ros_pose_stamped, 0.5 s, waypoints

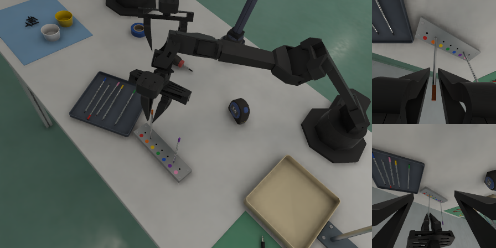R 312 -77 166, 40 36 -84, -68 73 0, 66. L 496 47 129, 48 14 -86, -29 96 0, 13. Camera 785 295 713, -48 -25 -84, -63 77 14
right_pose: {position: {x: 0.3116, y: -0.0766, z: 0.1656}, orientation: {x: -0.350, y: 0.893, z: 0.101, w: 0.263}}
right_gripper: {position: 0.0660}
left_pose: {position: {x: 0.4960, y: 0.0466, z: 0.1290}, orientation: {x: -0.143, y: 0.955, z: 0.037, w: 0.257}}
left_gripper: {position: 0.0127}

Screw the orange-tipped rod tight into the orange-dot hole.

right_pose: {position: {x: 0.3115, y: -0.0766, z: 0.1647}, orientation: {x: -0.351, y: 0.894, z: 0.099, w: 0.262}}
left_pose: {position: {x: 0.4960, y: 0.0465, z: 0.1190}, orientation: {x: -0.043, y: 0.967, z: 0.022, w: 0.251}}
left_gripper: {position: 0.0000}
